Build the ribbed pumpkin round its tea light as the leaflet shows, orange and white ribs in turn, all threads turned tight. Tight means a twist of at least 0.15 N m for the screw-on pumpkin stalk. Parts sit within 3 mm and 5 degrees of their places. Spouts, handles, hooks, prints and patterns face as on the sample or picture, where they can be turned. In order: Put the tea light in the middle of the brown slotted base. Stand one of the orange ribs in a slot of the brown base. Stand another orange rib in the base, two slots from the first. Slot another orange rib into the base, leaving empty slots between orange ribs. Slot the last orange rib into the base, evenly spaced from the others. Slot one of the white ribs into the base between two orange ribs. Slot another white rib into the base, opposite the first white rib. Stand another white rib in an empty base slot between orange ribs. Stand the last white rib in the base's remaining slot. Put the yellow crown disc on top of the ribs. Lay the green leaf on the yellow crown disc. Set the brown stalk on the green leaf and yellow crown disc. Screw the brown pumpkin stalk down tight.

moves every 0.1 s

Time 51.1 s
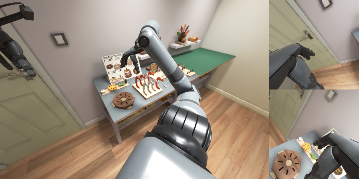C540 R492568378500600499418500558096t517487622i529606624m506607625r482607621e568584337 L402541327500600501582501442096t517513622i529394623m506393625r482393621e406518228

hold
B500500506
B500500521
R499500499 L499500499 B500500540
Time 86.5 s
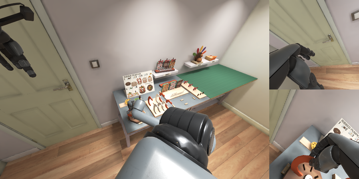C540 R490670381495599510454489588000t517540623i524556624m506555625r486543556e570617297 L402541327500600501582501442096t517513622i529394623m506393625r482393621e406518229

R505514501
R505512501
R505509501
R505507501
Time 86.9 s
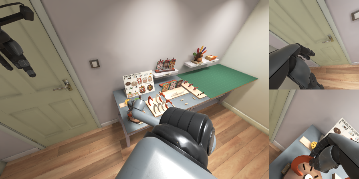C540 R490670380496599509454490588000t517540623i524556624m506555625r486543556e571617296 L402541327500600501582501442096t517513622i529394623m506393625r482393621e406518228

R504505501
R504503501
hold
hold
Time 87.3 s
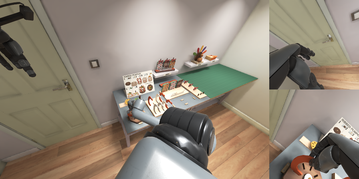C540 R490670380496600509454490588000t517540623i524556625m506555625r486543556e571616296 L402541327500600501582501442096t517513622i529394623m506393625r482393621e406518228

R502503500
hold
R502504500
R502505500
R502507500
R502509500
R502511500
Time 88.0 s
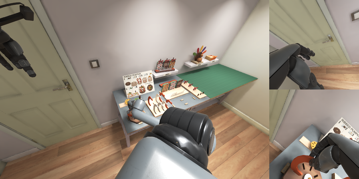C540 R490670381496599510454490588000t517540623i524556624m506555625r486543556e571617296 L402541327500600501582501442096t517513622i529394623m506393625r482393621e406518228

R503513500
R503515500
R504517500
R504519500
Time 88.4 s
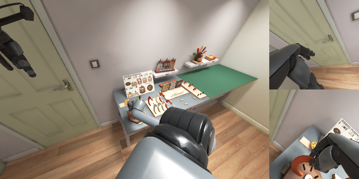C540 R490670381496599510454489588000t517540623i524556624m506555625r486543556e570617296 L402541327500600501582501442096t517513622i529394623m506393625r482393621e406518229

R505521500
hold
R505520500
R505517501
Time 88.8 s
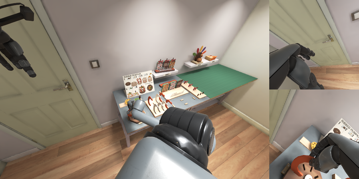C540 R490671381495599511454488588000t517540623i524556625m506555625r486543556e570617296 L402541327500600501582501442096t517513622i529394623m506393625r482393621e406518229

R505515501
R505512501
R505510500
R504508501
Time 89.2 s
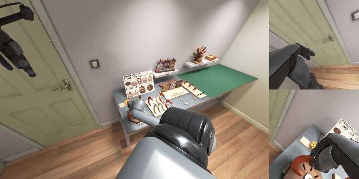C540 R490670380496599510454490588000t517540623i524556625m506555625r486543556e571617296 L402541327500600501582501442096t517513622i529394623m506393625r482393621e406518228

R504505501
R504503501
hold
R503503501
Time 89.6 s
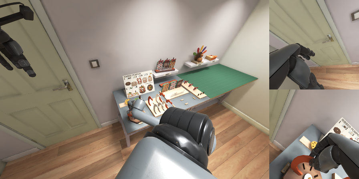C540 R490670380496600509454490588000t517540623i524556625m506555625r486543556e571617295 L402541327500600501582501442096t517513622i529394623m506393625r482393621e406518228

hold
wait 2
R502505500
R502506500
R502508500
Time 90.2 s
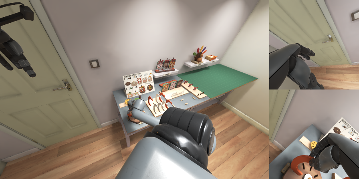C540 R490670380496599509454490588000t517540623i524556625m506555625r486543556e571617295 L402541327500600501582501442096t517513622i529394623m506393625r482393621e406518228

R502511500
R502513500
R503515500
R504516500
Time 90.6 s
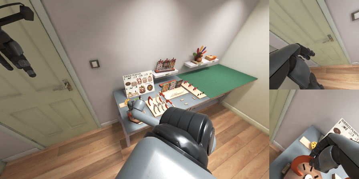C540 R490670381496599510454489588000t517540623i524556625m506555625r486543556e570617296 L402541327500600501582501442096t517513622i529394623m506393625r482393621e406518229

R505518500
R505520500
R505522500
R505520500
